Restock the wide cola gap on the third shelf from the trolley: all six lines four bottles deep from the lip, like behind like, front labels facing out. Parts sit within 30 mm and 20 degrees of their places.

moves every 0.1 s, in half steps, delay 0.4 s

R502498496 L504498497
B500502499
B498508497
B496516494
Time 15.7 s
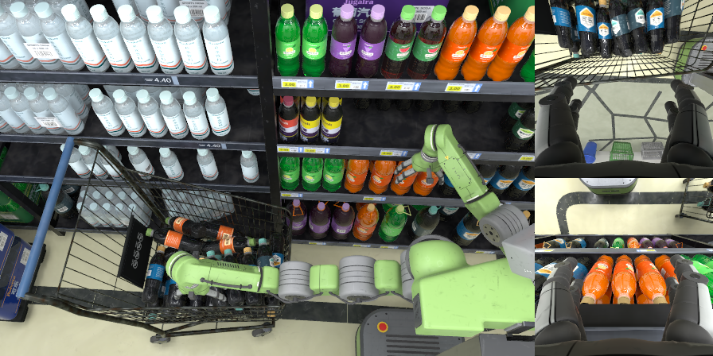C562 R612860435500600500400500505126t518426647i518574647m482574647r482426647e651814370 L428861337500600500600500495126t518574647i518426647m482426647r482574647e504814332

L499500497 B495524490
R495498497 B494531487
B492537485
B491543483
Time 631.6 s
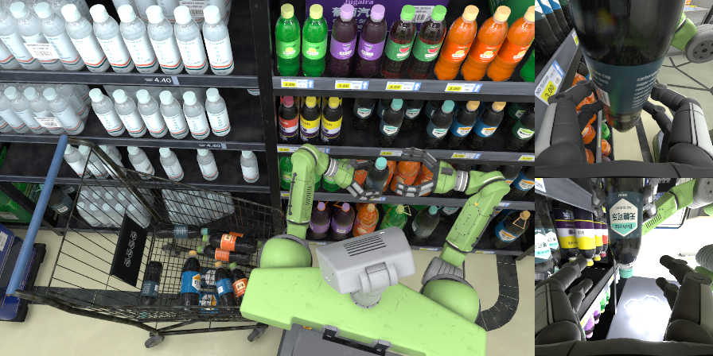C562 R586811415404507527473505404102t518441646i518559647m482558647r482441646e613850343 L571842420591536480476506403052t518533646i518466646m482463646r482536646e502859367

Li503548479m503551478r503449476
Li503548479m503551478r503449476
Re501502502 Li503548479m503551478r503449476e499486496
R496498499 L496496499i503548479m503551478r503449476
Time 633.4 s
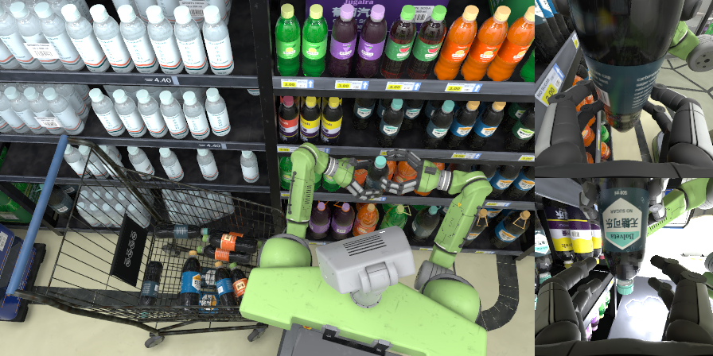C562 R572813419405506530471505405070t518455646i518542647m482542647r482460646e606853342 L570841420591535479476505403052t518533646i518466646m482463646r482536646e502857367

Rt500512500m500487500r500512500 Li503548479m503551477r503449476
Rt500498500m500487500r500512500 Li503548479m503551477r503449476
Rt500505499i500492499m500491497r500506498 Li503548480m503551478r503449476
Rt500521494i500470493m500473488r500524489 L499496498499500502500i503548479m503551477r503449476
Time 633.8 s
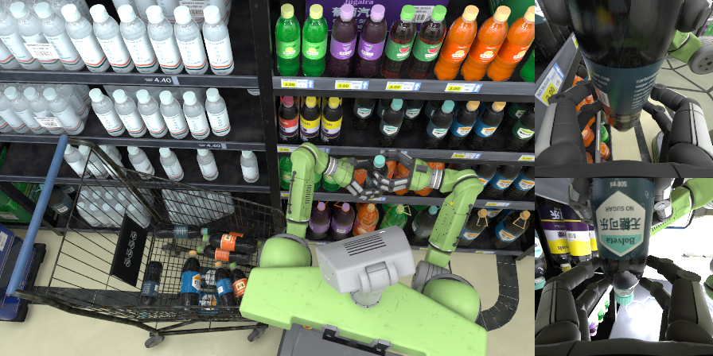C562 R569813420405506530471505405060t518462647i518538647m482530647r482472647e605854343 L570841420591535479476505403052t518533646i518466646m482463646r482536646e502857367

Rt500535488i500454483m500458476r500541476 Li503548479m503551477r503449476
Rt500539484i500449478m500453471r500546471 Li503548479m503551477r503450476
Rr500544472 Li503548479m503551477r503450476
Rm500455473r500543473 Li503548479m503551477r503450476
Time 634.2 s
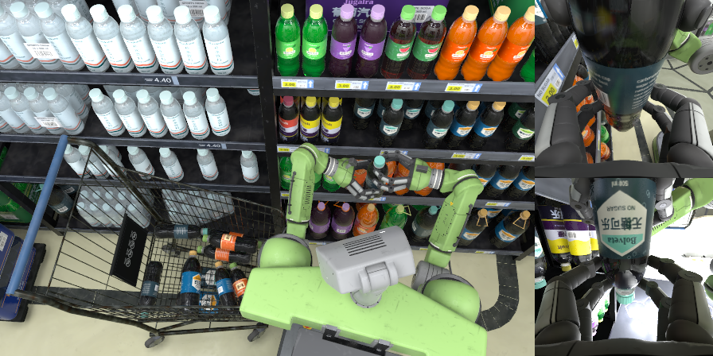C562 R569813420405506530470505405056t518465647i518537646m482524647r482479647e605854343 L570841420591535479476505403051t518533646i518466646m482463646r482536646e501857367

Li503548479m503551477r503450476
Ri500450478 Li503548479m503551477r503450476
R499498498 Li503548479m503551477r503450476
R499494498 Li503548479m503551477r503450476
R499490498 Li503548479m503551477r503450476
Li503548479m503551477r503450476
R499494496 Li503548479m503551477r503450476
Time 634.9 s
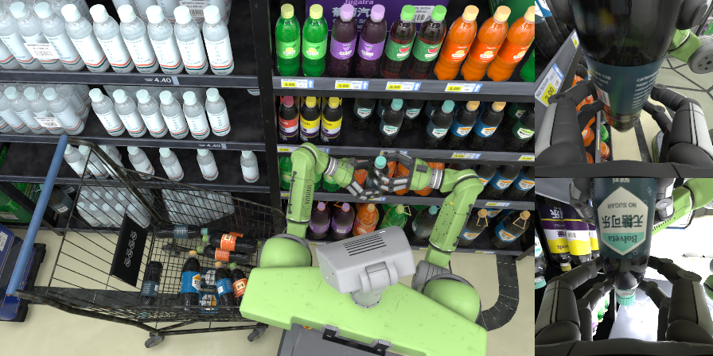C562 R569813420405506530471505405054t519467646i518537646m482522646r482481645e605854343 L570841420591536479475505403051t518533646i518466646m482463646r482535646e502857367

Li503548479m503551477r503450476
Li503548479m503551477r503450476
L499496498500500500500i503548479m503551477r503450476
Li503548479m503551477r503450476
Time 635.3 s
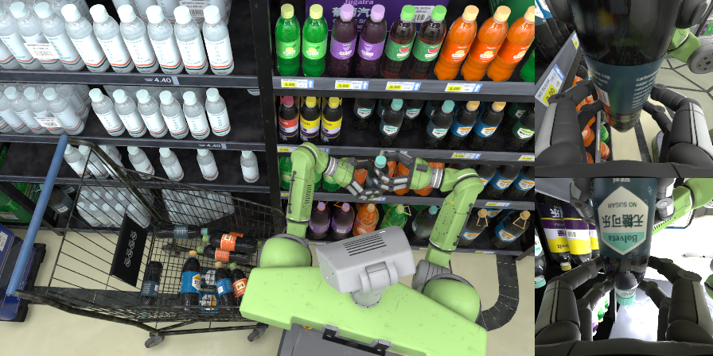C562 R569812420405507530471505405054t519467646i518537646m482522646r482481645e605853343 L570841420591535479475505403051t518533645i518466646m482463646r482535646e502857367

Li503548479m503551477r503450476
Li503548479m503551477r503450476
L501500498t500469489i503544483m503547481r503454480
Lt500485496i501522495m501523495r501477494
Lt500501500i500500501m500500501r500500501
Li500499500m500499500r500501500
Lt500501500i500499500m500499500r500501500
Lt500501500i500499500m500499500
Lt500502500i500497500m500497500r500502500
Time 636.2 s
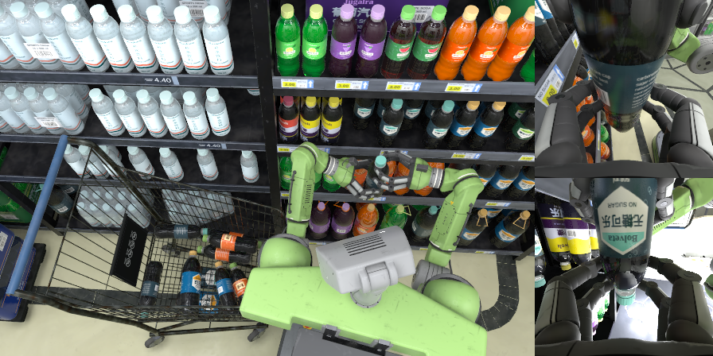C562 R569812420405506530471505405054t519467646i518537646m482522646r482481645e605853343 L570841420591535478475505403052t518534645i518465646m482463646r482536646e502856367

Lt500510501i500490500m500490500r500509500
Lt501516501i500486500m500486500r500516500
Lt501517500i500483500m500484500r500518500
Lt500516500i500483500m500483500r500517500
Lt500515500i500482500m500483500r500516500
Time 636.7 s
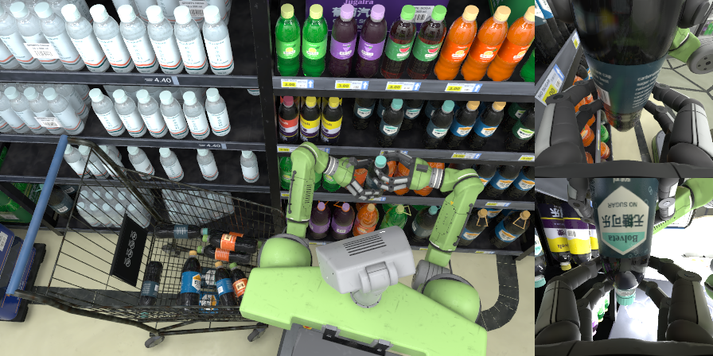C562 R569812420405507530470505405054t519467646i518537646m482522646r482481645e605853343 L570841420591535479475505403061t518538646i518461647m482459646r482540646e502856367

Lt500515501i500484500m500484500r500514500
Rr500542474 Lt500509500m500491499
Lt500505500m500497500r500504500
hold
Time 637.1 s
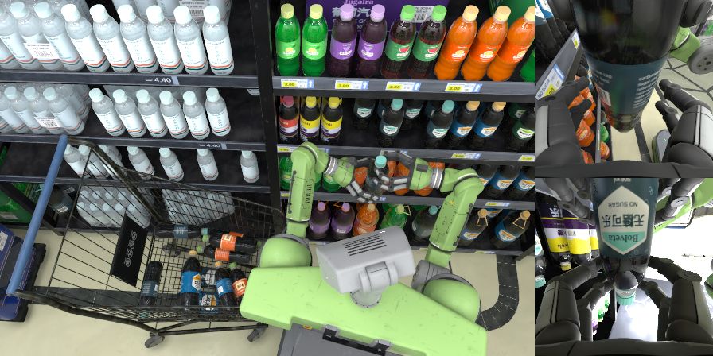C562 R569812420405506530470505405054t519467646i518537646m482522646r482481645e605853343 L570841420591535479475505403103t518560647i518441647m482439647r482561647e502856367

hold
hold
hold
hold
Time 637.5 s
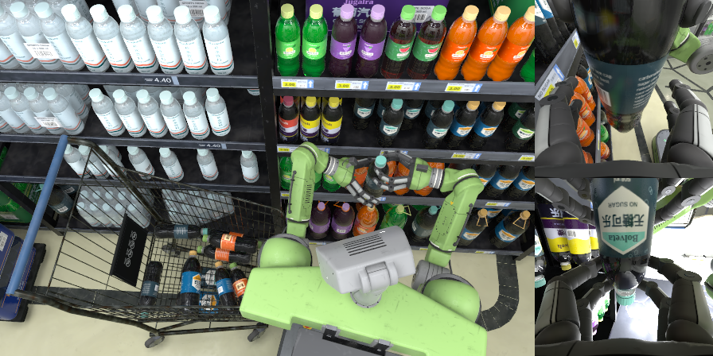C562 R569812420405506530470505405054t519467646i518537646m482522646r482481645e605853343 L570841420591535479475505403126t518573647i518427647m482426647r482573647e502856367

hold
L485496500
L468490504
L445480510
L428472514500498500500
R507490498499506502500 L413480514498492501500
R517482498499516504500 L406500512496482501500
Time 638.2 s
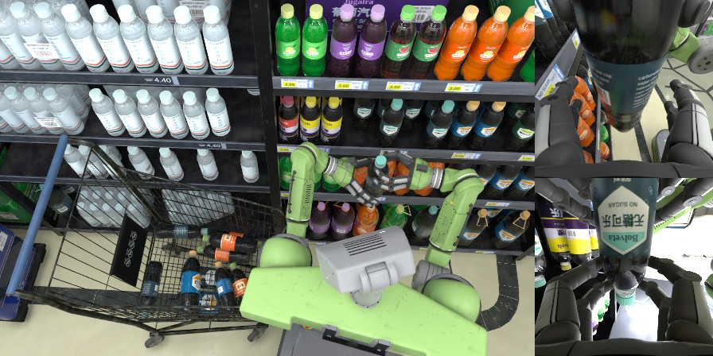C562 R569812420405506530470505405054t519467646i518537646m482522646r482481645e605853343 L569840420591535479475505403126t518573647i518427647m482427647r482573647e501856368

R532466505496530507500 L392516508491470502500
R546448513496540507500 L382526505489460503500
R555432525496550505500 L377528504488454505500
R559426543497556503500 L377528504490450508500
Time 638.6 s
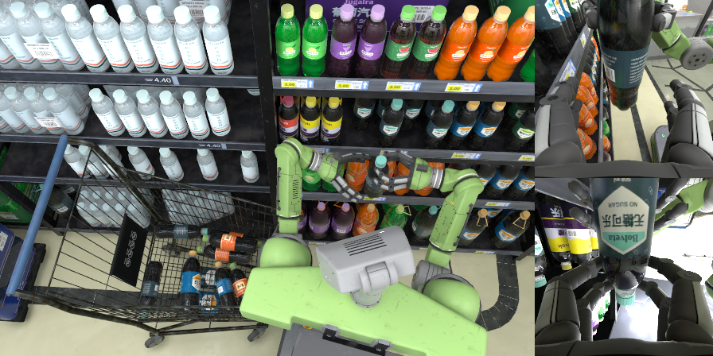C562 R569811420405506531469505405054t519467646i518537646m482522646r482481645e605854343 L555836423592535481478504403126t518573647i518427647m482427647r482573647e496853369

R559430549498560501500 L376526508491450510500
R558434545498562499500 L375522510492450512500e484510467
R552442539497562497500 L375522510492452514500e483506477
R546452537497562495500 L376522508491454516500e484504483
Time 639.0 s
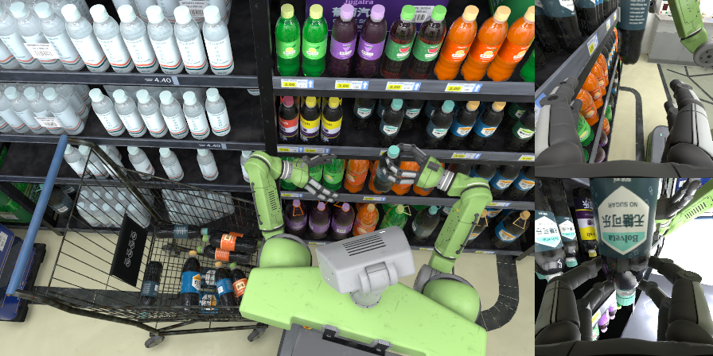C562 R579802424417503555445500417054t519467646i518537646m482522646r482481645e606853339 L531841426593536503505497400126t518573647i518427647m482427647r482573647e489856359

R537470533498562499500 L377524504491456518500e483500487
R528494526501562504500 L378528500491458516500
R519510513505558504500 L378532492490460514500
R511518499510552501500 L379538486488462513500
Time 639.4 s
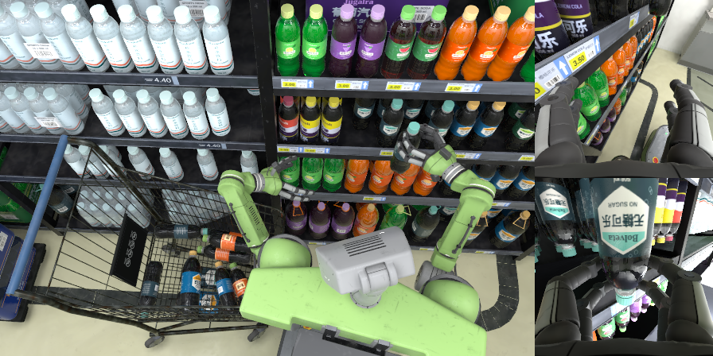C562 R593788436452506588412499452054t519467646i518537646m482522646r482481645e605847342 L502847429581546536544493410126t518573647i518427647m482427647r482573647e485858350

R507516506511540499500i501449477m501455473r501541475e472524480 L382542476488464513500e483510493
R505508528507524498500e482508491 L387544467488464513500e484514491
R505504551 L389544459486464513500e486512490
R507498560 L392544454484466514500
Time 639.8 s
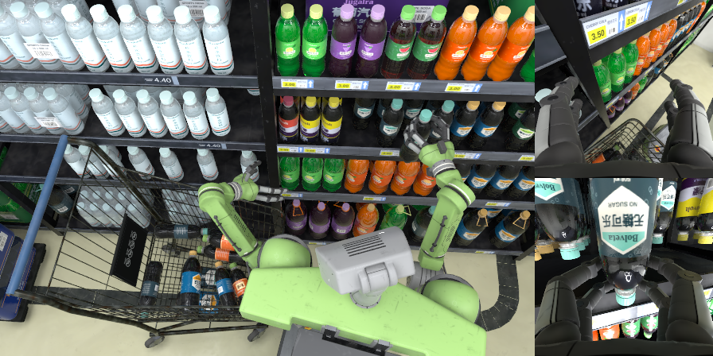C562 R599787442487505599401498487054t519467646i518537646m482522646r482481645e599850341 L479852430565555552566494425126t518573647i518427647m482427647r482573647e483858348

R507500564500502500500 L394546446482466514500
R505498564 L398544439482466514500
R502514546 L403542430479466515500
R501532525 L405538422477464515500
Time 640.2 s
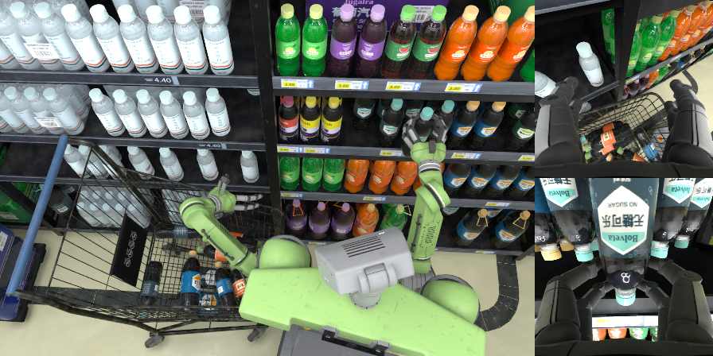C562 R601790449507500600400499507054t519467646i518537646m482522646r482481645e594851342 L451863423543566561585494447126t518573647i518427647m482427647r482573647e478860346

R500544508 L416534421478466513500
R501544498 L429528425478468511500
R501538496 L448520440481474507500
R501530498 L464514457486480505500
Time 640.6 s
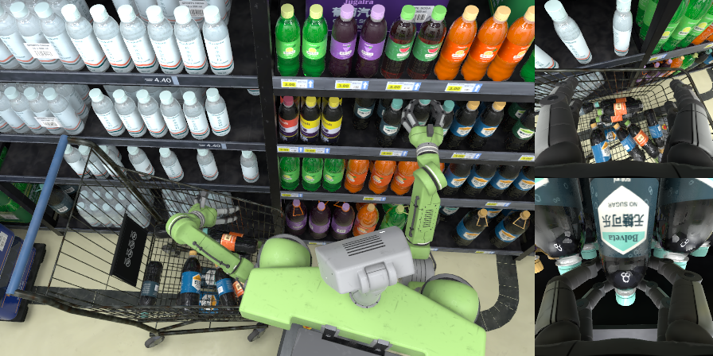C562 R602792461508500600400499508054t519467646i518537646m482522646r482481645e594850347 L430873411522578559595497469126t518573647i518427647m482427647r482573647e476861343

R501516498 L478508473491488504500
L489502487
L497500495
Re501512504
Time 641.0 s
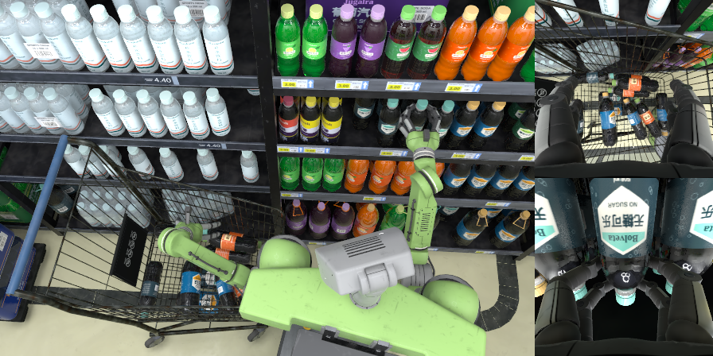C562 R602800461507500600400499507054t519467646i518537646m482522646r482481645e594854344 L417878398507585552599499488126t518573647i518427647m482427647r482573647e475861342

hold
L502498499
hold
hold
